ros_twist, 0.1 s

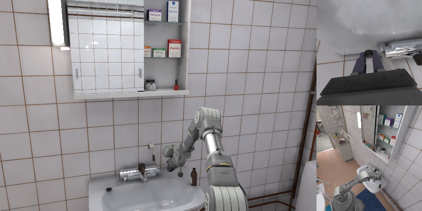R 455 -507 65, 51 -40 -76, 62 79 0, 23. Camera -65 647 784, 46 -86 -24, -88 -47 2

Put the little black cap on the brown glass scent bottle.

twist: {linear: {x: -0.184, y: 0.001, z: 0.118}, angular: {x: 0.01, y: 0.07, z: -0.64}}
gripper: {position: 0.000}
